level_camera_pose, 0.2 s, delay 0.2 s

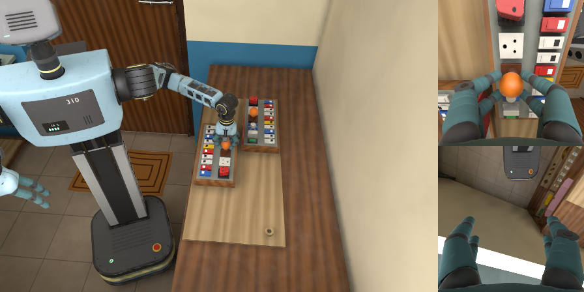R -505 705 412, 0 100 0, 95 0 30, 112, tips 19 -66 131, 19 66 131, -19 66 131, -19 -66 131. L 29 1020 891, 0 100 0, -100 0 9, 29, tips 19 22 130, 19 -22 131, -19 -22 130, -19 22 131. Base. Camera 1132, 0 76 65, 100 0 0
R374676353500600500595500530112t500500500i500500500m500500500r500500500 L507755473500600500400500509029t500500500i500500500m500500500r500500500 B500500500

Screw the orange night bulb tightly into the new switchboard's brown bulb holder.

L507755473500600500436500424033t500502500i500498500m500497500r500503500
